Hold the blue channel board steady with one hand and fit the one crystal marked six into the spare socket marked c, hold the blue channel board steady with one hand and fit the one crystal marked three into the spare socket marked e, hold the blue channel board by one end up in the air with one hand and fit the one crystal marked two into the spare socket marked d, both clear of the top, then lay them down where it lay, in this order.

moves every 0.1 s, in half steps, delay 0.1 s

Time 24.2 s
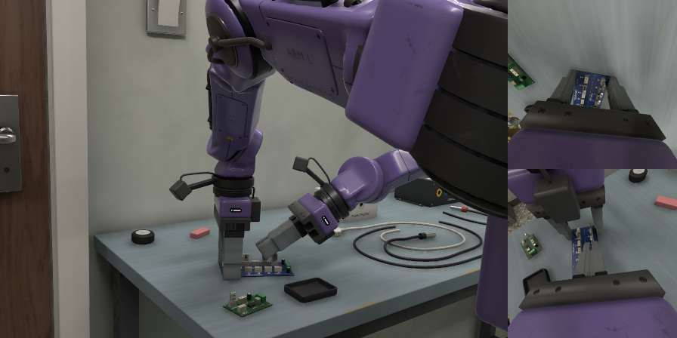C510 R505571458420558485482501598003e625504460 L492578451500600500481500598059e501483378

hold
R500506500500500498510
R500504500500500498509
R500502500
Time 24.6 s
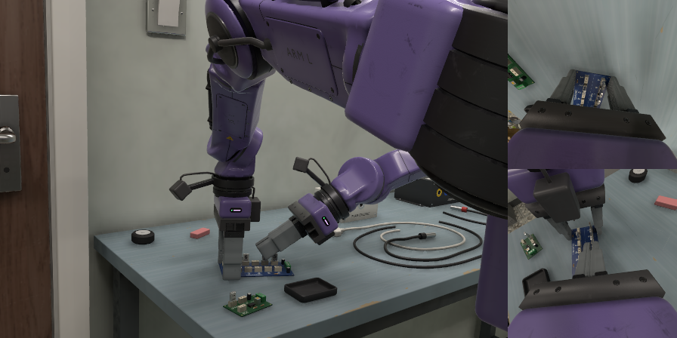C510 R505571458420558485482501598003e625505460 L492578451500600500481500598059e501483378

R498496502
R500494502
R498490502
R494484497e494484501
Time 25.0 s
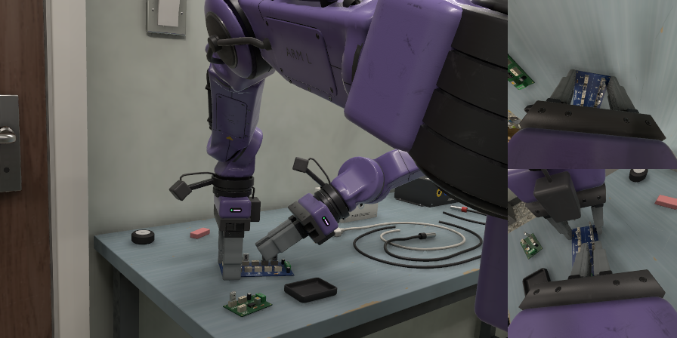C510 R505571458420558485482501598012e625504460 L492578451500600500481500598059e501483378

R489482492500500502500e492480499
R479486481499500504500
R468490473497500506500
R461500464497500508500
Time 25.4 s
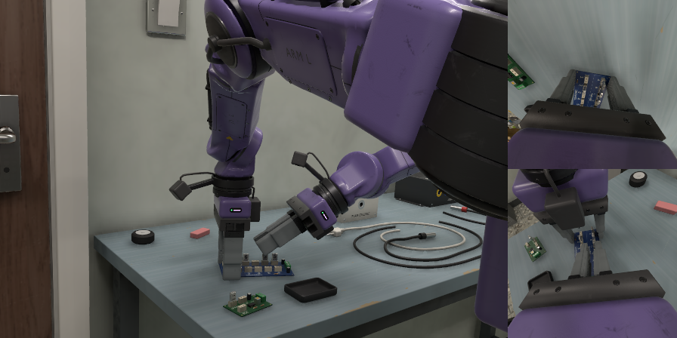C510 R504568457420558485482501598012e624501460 L492578451500600500481500598059e501483378

R457502463499500508500
R460504468499502508500
R467508475
R476514484499500504500
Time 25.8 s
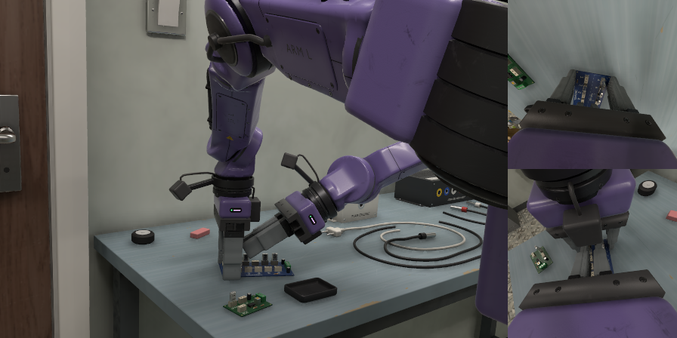C510 R497568451417554484482501598012e618502459 L492578451500600500481500598059e501483378

R485518492500500502500
R490516497
R494512499
hold
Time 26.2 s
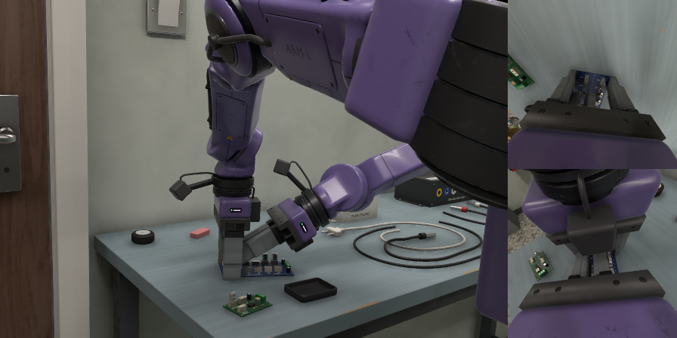C510 R494570449416553484482501598011e615504458 L492578451500600500481500598059e501483378

hold
R498502500
R498502500500500500488
hold
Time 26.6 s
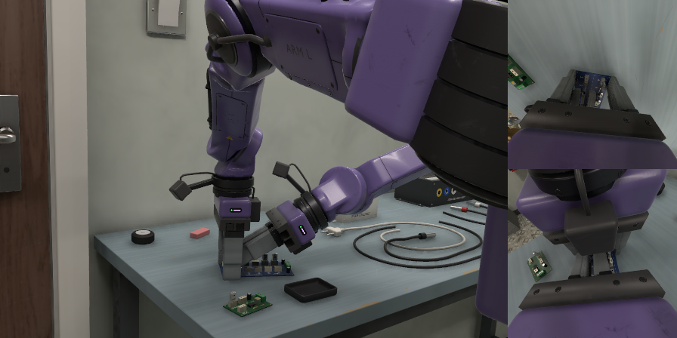C510 R494571449416553484482501598011e615505458 L492578451500600500481500598059e501483378

hold
hold
hold
hold
R498500500
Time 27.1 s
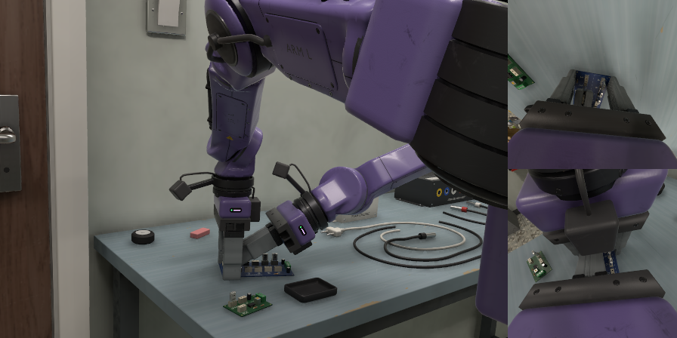C510 R494571449416553485482501598003e615505458 L492578451500600500481500598059e501483378

R498496500
R500492500
R500488502
R503484505
R510482512
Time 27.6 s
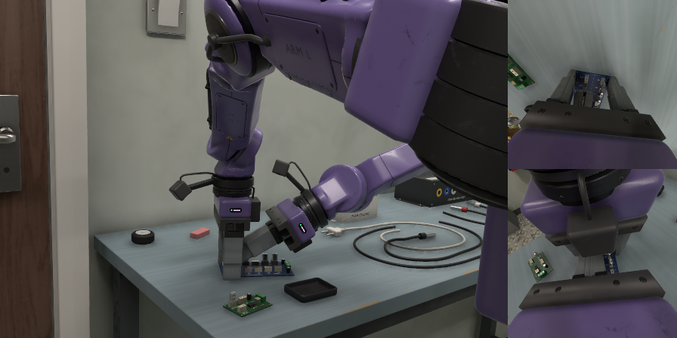C510 R494570449416553485482501598003e615504458 L492578451500600500481500598059e501483378

R521482521500500498500 L500500500500500498500
R528480529501500496500 L500490500501500496500
R524472528501500492500 L500476500501500492500
R519462523502500488500 L500462500502500488500
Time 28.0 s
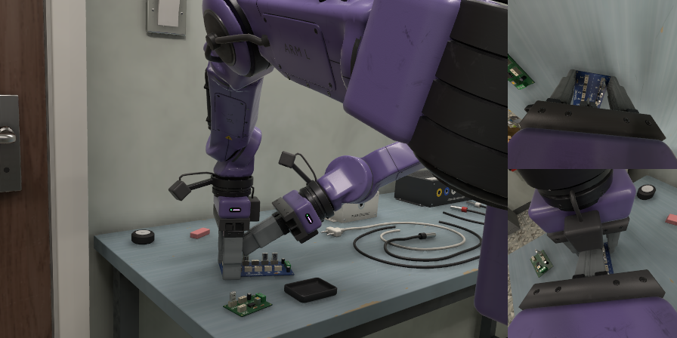C510 R497567452417554485482501598003e618502459 L492577451501600500481500598059e500483378

R511448520504500484500 L500450498504500484500
R507442517505498481500 L500444498505498481500
R500438514505498479500 L500442498505498479500
R496438512505498479500 L500440500503498478500
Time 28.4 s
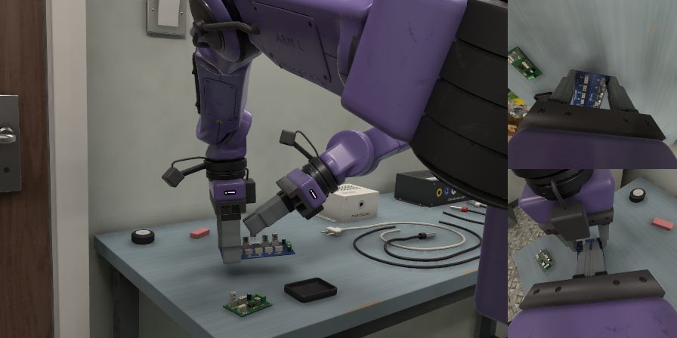C510 R499558456422561485482500598003e619493459 L492569451510600502481500598059e497479375

R495444509505500481500 L500444500503500480500
R497450508505500483500e482448485 L500450500503500482500
R497464504502500486500e482462487 L500464500504500486500
R498476502502500490500e487472490 L502474500
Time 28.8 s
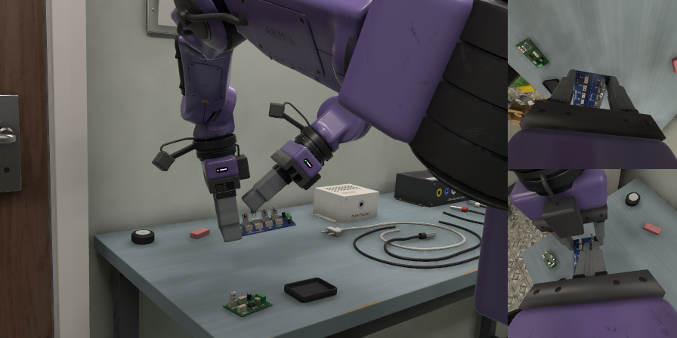C510 R499549457429569487481500598003e616483457 L492560451521598504481500598059e493477372

Re491488495
L500494500500500498500
hold
L500500500
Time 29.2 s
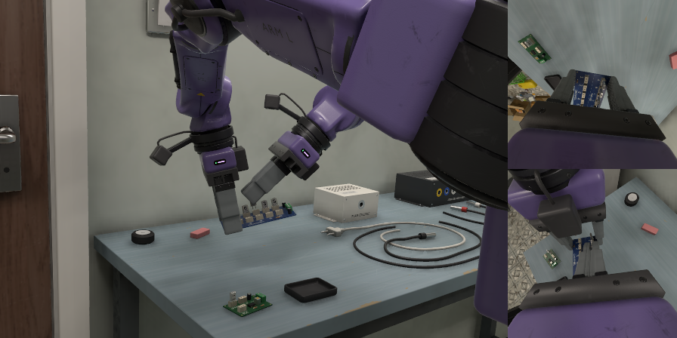C510 R498547457431572487481500598003e615479456 L492558451523597505480499598059e492476371

R500500500
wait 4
R502498498
hold
hold
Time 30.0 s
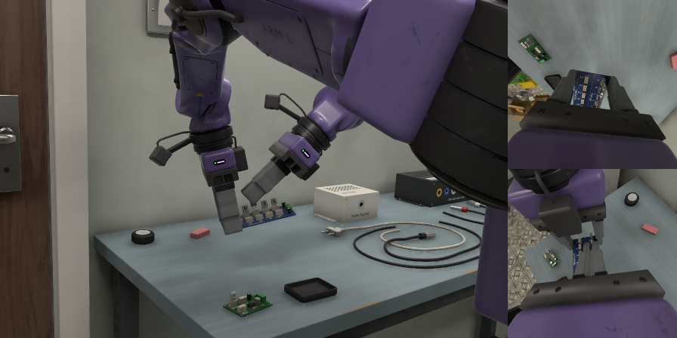C510 R499547457431572487481500598003e615479456 L492558451524597505480499598059e492476371

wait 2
R502502500
R502504500
R502506500
R502506500
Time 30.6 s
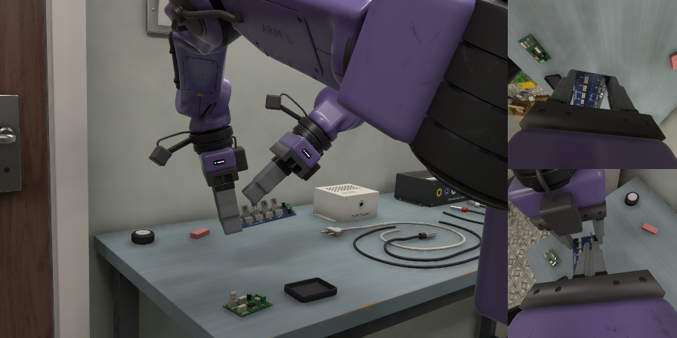C510 R499547457431572487481500598003e615479456 L492558451524597505480499598059e492476371

R502508500
R502508500
R502508500
R502506500
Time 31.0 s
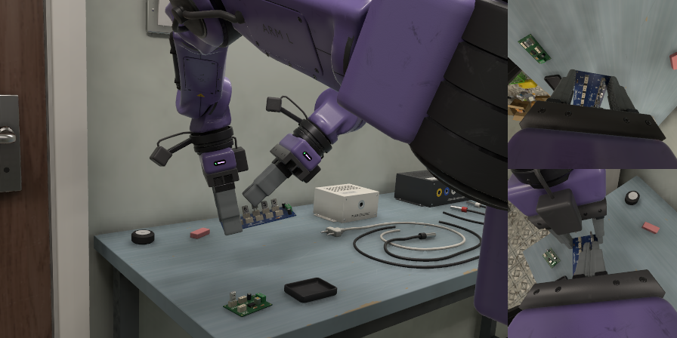C510 R499548457431571487481500598003e615480456 L493558451523597505480500598059e492476371

hold
R502504500
hold
hold
R502504500
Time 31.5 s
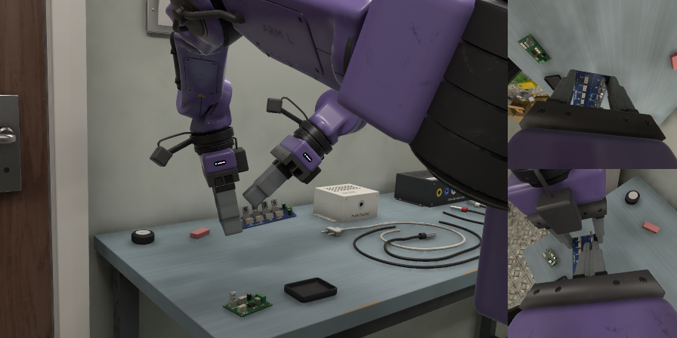C510 R499549457431571487481500598003e615480456 L493558451523597505480500598059e492476371

R502506500500500500500
R502508500
R502510500500500502500
hold
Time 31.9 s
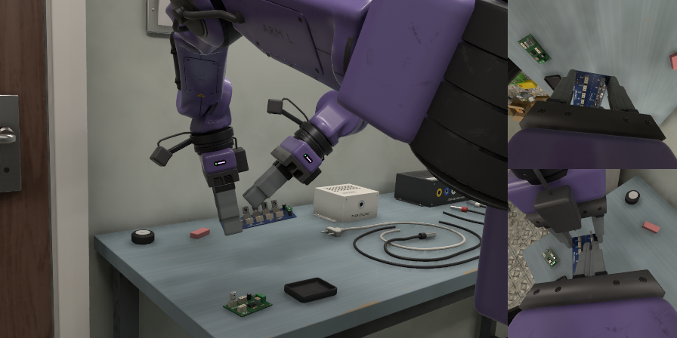C510 R499549457431571487481500598003e616481457 L493558451523597505480500598059e492476371

R504508501
hold
hold
hold
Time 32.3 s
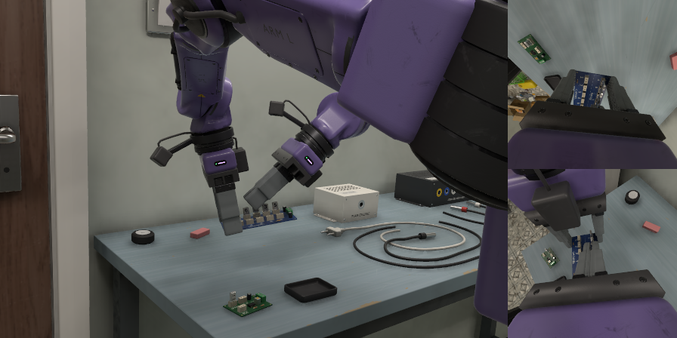C510 R500550458430570487481500598003e616481457 L493559452523597505480500598059e492476371

R502506498500500502500
hold
R502506500499500506500
R504506501499500506500
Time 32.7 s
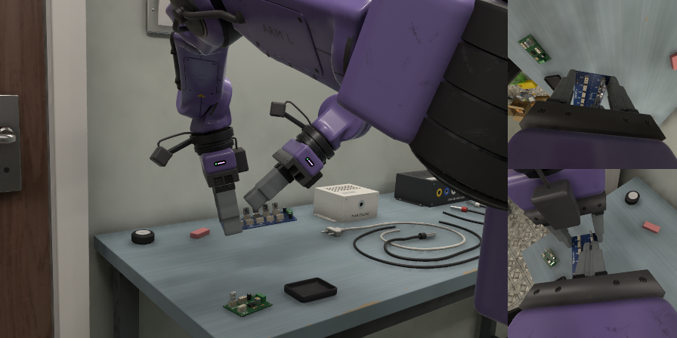C510 R500550457429569487481500598003e617482457 L493559451523597505481500598059e492476371

R504506501499500506500
R504506501499500506500
hold
hold
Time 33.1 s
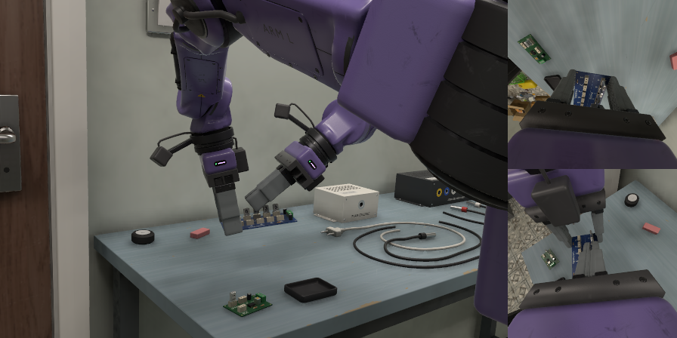C510 R500550458426566486482500598003e619484458 L493559452523597505480500598059e492476371

hold
R502504498500500500500
R502506498499500504500
R502506500499500506500
R502506500499500506500
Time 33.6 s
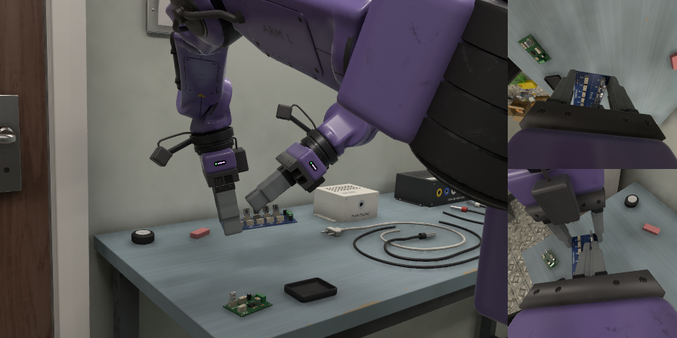C510 R500550458425564486482500598003e619485458 L493559451523597505481500598059e492476371

hold
hold
R502504498
hold
hold
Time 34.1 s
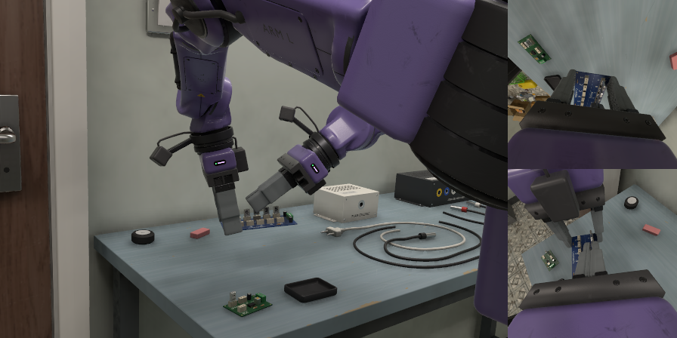C510 R500550458423563486482500598003e621486459 L492558451523597505480500598059e492476371

hold
R502500500499500504500
R502498500499500506510
hold
hold
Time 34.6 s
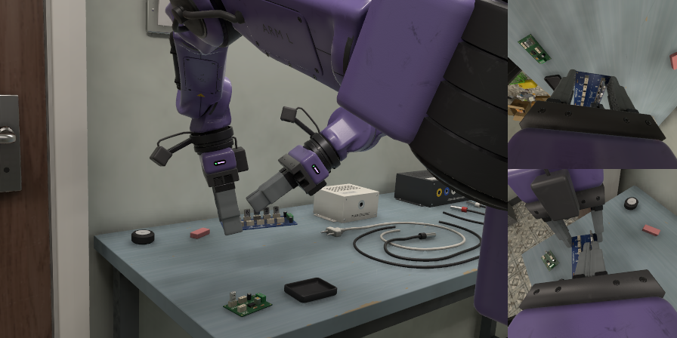C510 R501551458422561486482500598012e622487459 L492558451523597505481500598059e492476371

R500498498
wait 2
R500498500
R500496500
R502492500
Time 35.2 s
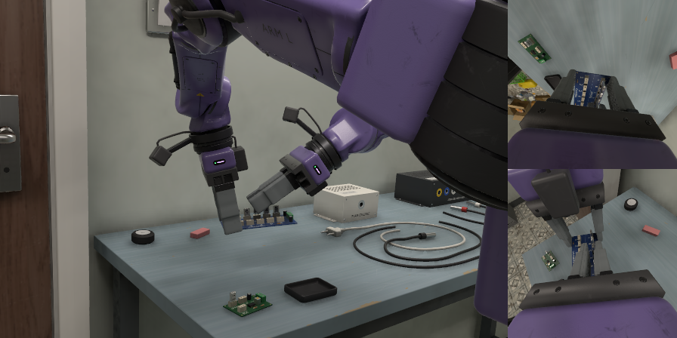C510 R501550458422561486482500598013e622487459 L492558451524597505480499598059e492476371

R506484501
R512476502498500502503
R522468503496502501500
R532466505492506501504
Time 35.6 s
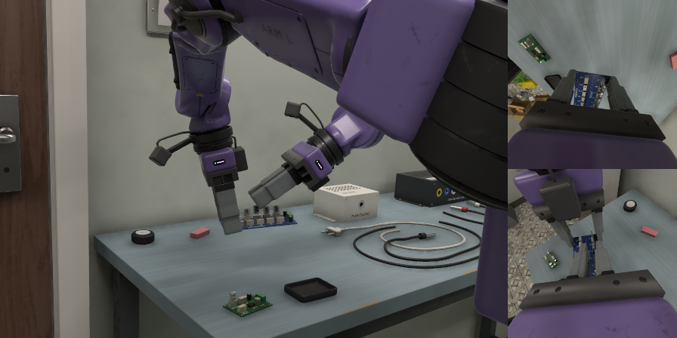C510 R502548458421560485482500598016e623486459 L492558451524597505480499598059e492476371

R536468505482512499500 L500500500501500496500
R536472505472520498500e538480500 L498500500501500492500
R528480504458528498500e532492501 L498500500502500488500
R520486503448534498500e528494500 L498498500502500486500
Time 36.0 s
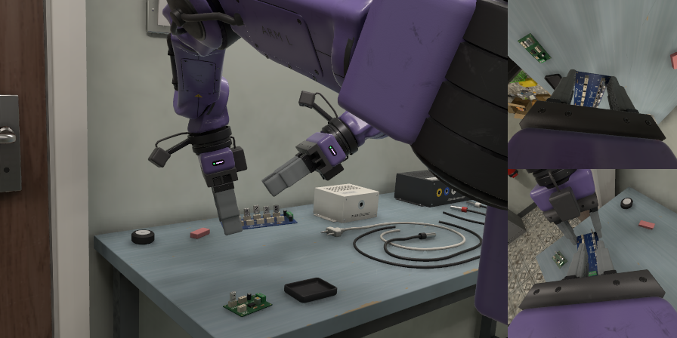C510 R507542459420559485489511599020e630484460 L492558451526596505481500598059e492477371

R518492503439538499500 L498498500504500484500
R516492500437540500500 L500500500504500484500
R518490503435540500500 L500500500502500486500
R516490500435538500500 L500498500502498486500
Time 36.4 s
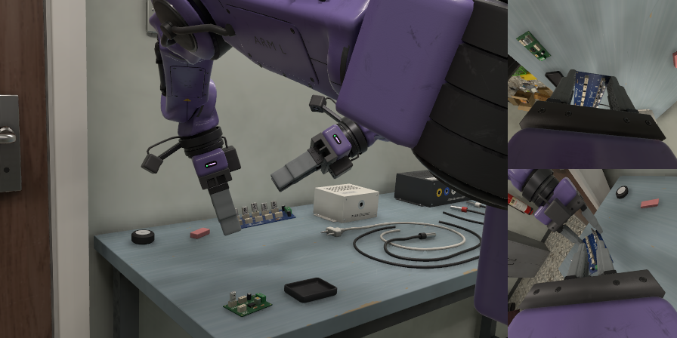C510 R510541459417554484510543590020e634484460 L492558451534594507481499598059e490479370

R516490502435536500500 L500498498502498486500
R516490502436536498500 L500500498502498486500
R516488502434534498500e534526501 L500500498502500486500
R516484502434534498509e534530501 L500500500504500486500
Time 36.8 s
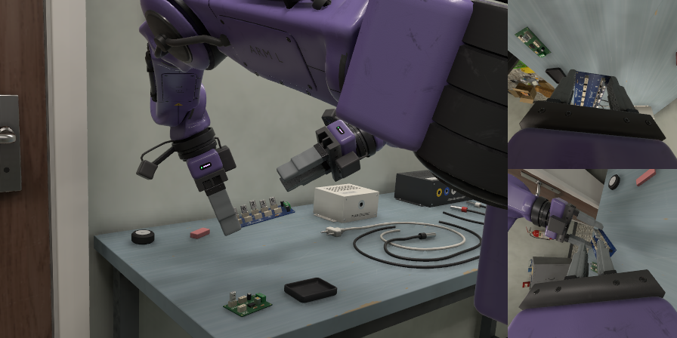C510 R513539460414548483527572564020e639486460 L492558451541591508480500598059e488481369

R518486503433532500500e534538501 L500500500504500486500
R517486505436530498519e535530499 L500498502504500486500
R516496502444526497500e522524499 L500498500502500486500
R512506500456520495500e518518499 L500500500502500486500
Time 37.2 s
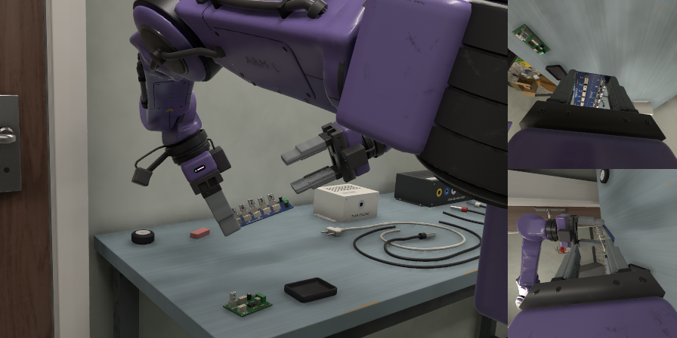C510 R516537460411542482537589526047e645491460 L492558451548587510480500598059e487484368

R510518502473514492500e508506499 L500498500502500486500
R506524501487508490500e500500500 L500500500502500486500
R506522501e498496500
R504520501 L500500498501500494500
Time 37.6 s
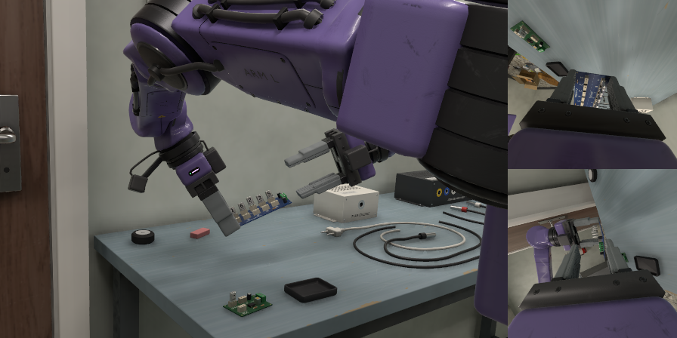C510 R518539460411543483542590508047e647493460 L492558452555583511480500598059e486487369

hold
hold
hold
hold
R494504497
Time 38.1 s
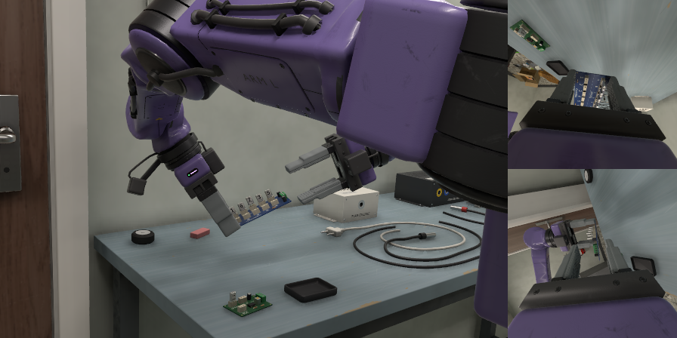C510 R518541461412544483543590508047e646493460 L492558451556582511480500598059e486488368

R484508496
R469514493
R455520491500500498500
R445526488
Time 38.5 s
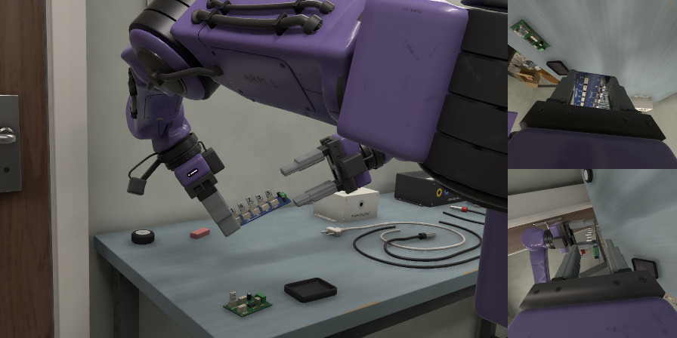C510 R515543460412544483543590509047e644493460 L492558451556582511480500598059e486488368

R441528487498500498497
R441528489
R447524490
R455522491
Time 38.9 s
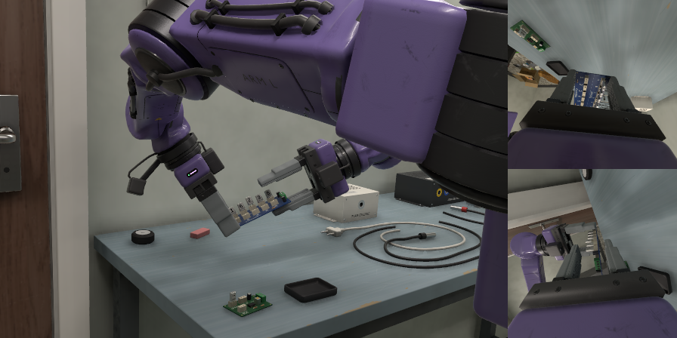C510 R505547458412545482544590508044e634495461 L492558451556582511480500598059e486488368

R465518493
R475512494
R484508496
hold
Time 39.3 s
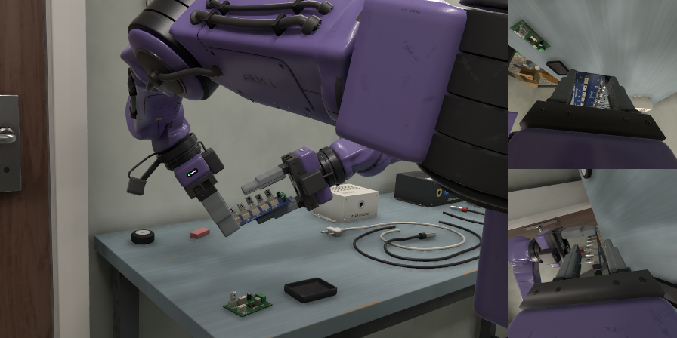C510 R499550457412545482544590508044e627498461 L492558451556582511480500598059e486488368

R498502500
hold
R500500500500500500492
hold
hold
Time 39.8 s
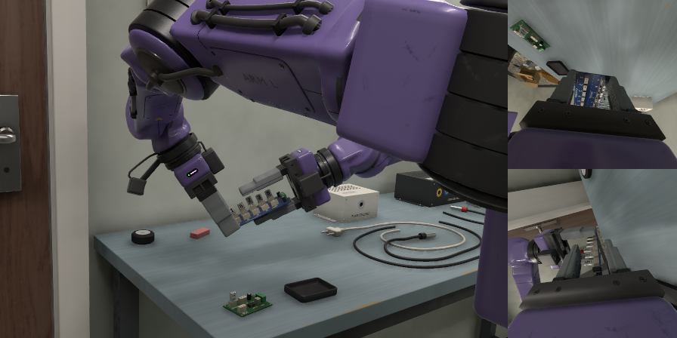C510 R499551457412544482544590508043e626498461 L492558451556582511480500598059e486488368

hold
R500500500502500500492
hold
R500500500500500500492
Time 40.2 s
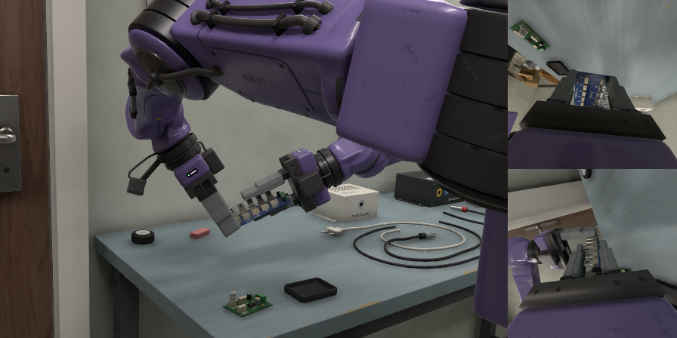C510 R499551457412544482544590508029e626498461 L492558451556582511480500598059e486488368

hold
R500500498500500500492
hold
hold
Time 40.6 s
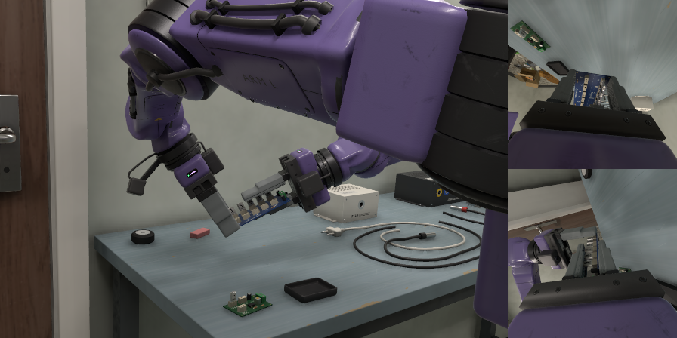C510 R499551457412544482544590508024e626499461 L492558451556582511480500598059e486488368

hold
hold
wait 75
R500500498500500500520
hold
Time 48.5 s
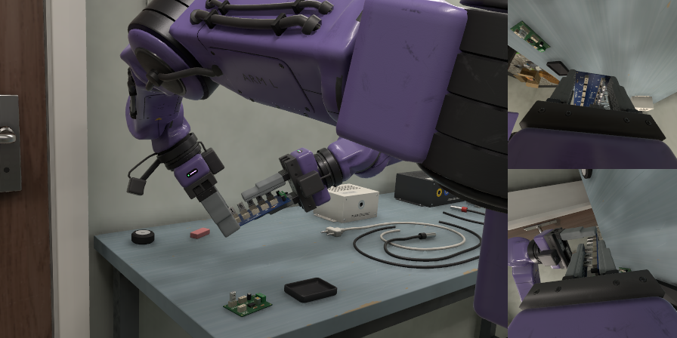C510 R499551457412544482544590508024e626499461 L492558451556582511481500598059e485488368

hold
hold
R504498503
R510494503
R523486506
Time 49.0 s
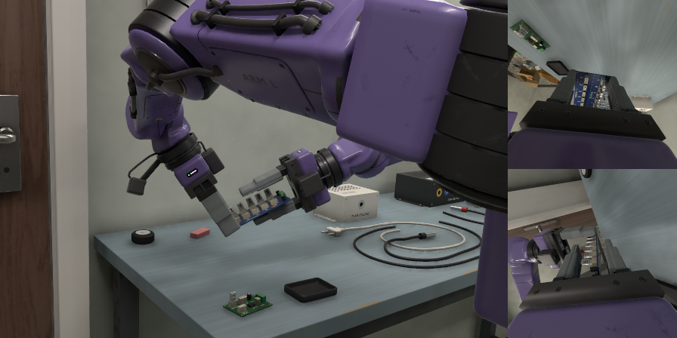C510 R499551457412544482544590508044e626499461 L492558451556582511480500598059e486488368

R541478508
R561468511
R575460516
R583454515502500500503
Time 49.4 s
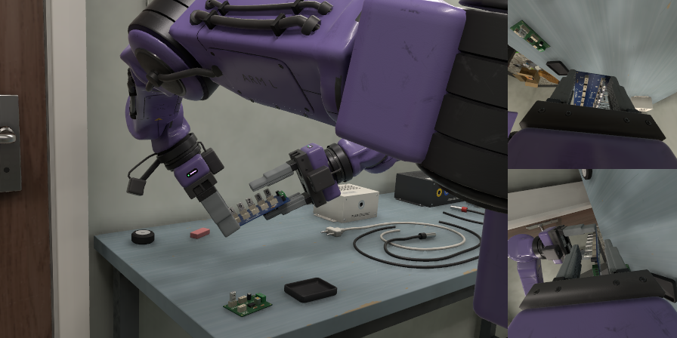C510 R504548458412544483544590508044e632496461 L492558451556582511480500598059e486489368

R583450515504498499500
R577448512510492500505 L500500500502502502500
R566452508518484499500 L502500502501506504500
R556460505531476497500 L503502505505516509500
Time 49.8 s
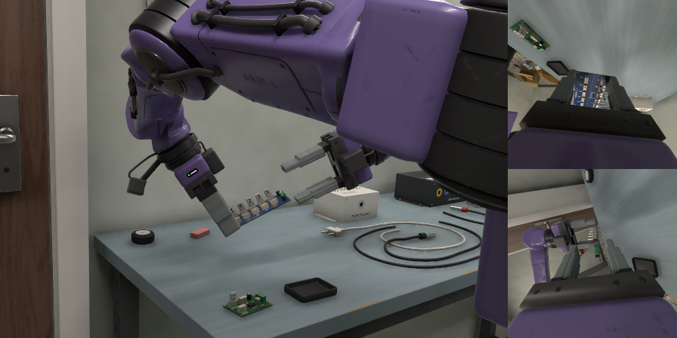C510 R518540460412545483544589511049e646491460 L492558451556582511480500598059e486488368

R545472499541466496500 L507506509506530513500
R537480496551460496504e521480493 L510510512509542520500
R533486493555456496500e515482494 L510512516510552526500
R533488495557456497500 L511512518512558530500
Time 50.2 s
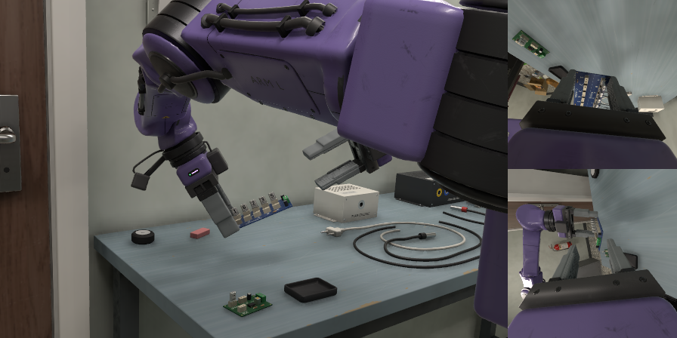C510 R526535460416550479541584536053e653489458 L493559452552585507494496600059e489490372

R533490493557456497500 L511512520514562530500
R533490495557456497503 L511514520514564530500
R533488495557456497500 L511514522516564531500
R533490495557456495500 L510512524516564531500
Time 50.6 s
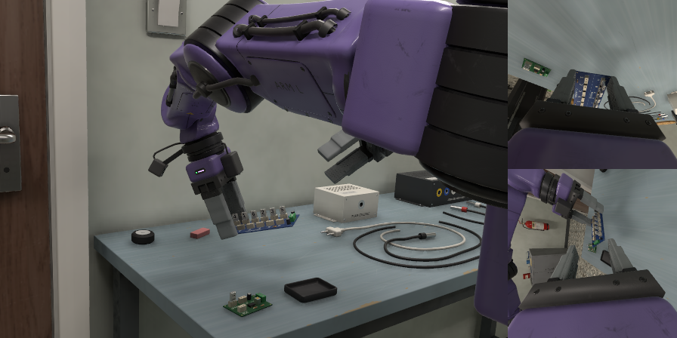C510 R532533460423559477529565570056e656486457 L495561456537593498529491595059e498492378

R533488497557456495500 L510510524516562531500
R533488497557456497504 L510510524514562530500
R533488497557456497500 L510512524514562530500
R531488499555458496500 L510518524514560530500
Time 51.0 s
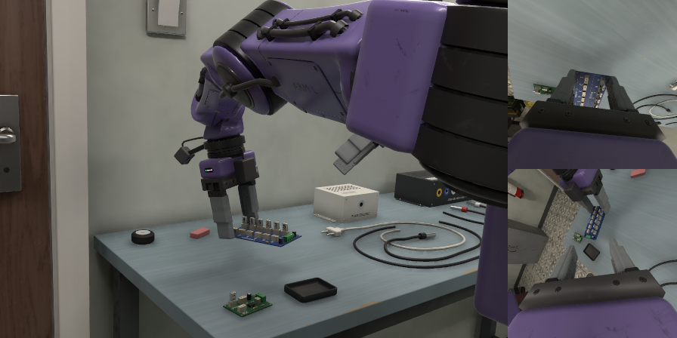C510 R537531459430568479509537592060e658483456 L497563459519598496563491577059e504492381

R529488498551462496500 L510526524512556526500
R522490499541468496500 L509536518509548520500
R516494498531476497500 L508544513506538511500
R510496500518484499500 L507548507503526505500
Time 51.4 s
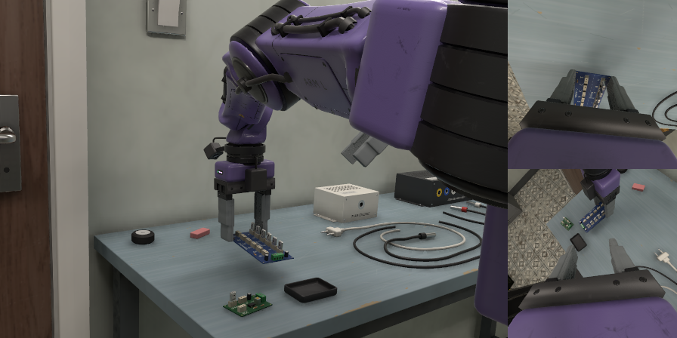C510 R542529459435575486488508599060e660480454 L498567463503600499585498552059e507491383

L505544505502516502500
L502534502
L500526500
L500518500
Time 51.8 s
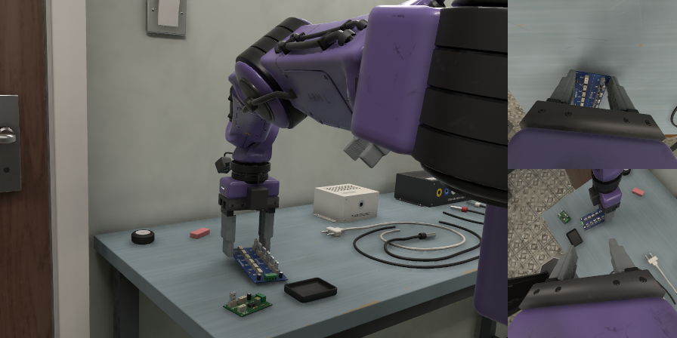C510 R543529459437576487481500598060e661480454 L499574464500600500591500541059e509496384

L500514500
L498510502
L498510502
L498510502
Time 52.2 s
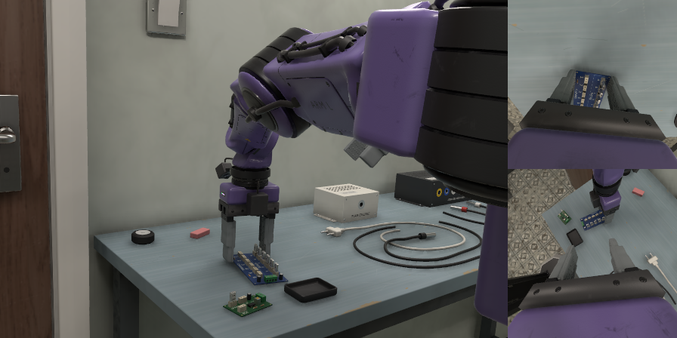C510 R544528459437576487481500598060e661480454 L499576464500600500591500541059e510498384

L498510502
L500510502
hold
hold
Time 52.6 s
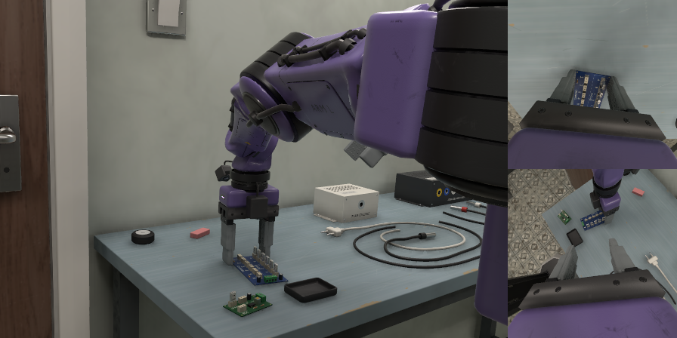C510 R544528459437576487481500598060e661480454 L499578464500600500591500541059e510499384

hold
L498502502
L498500502500500500510
L498500500500500500504
L500498500500500500505
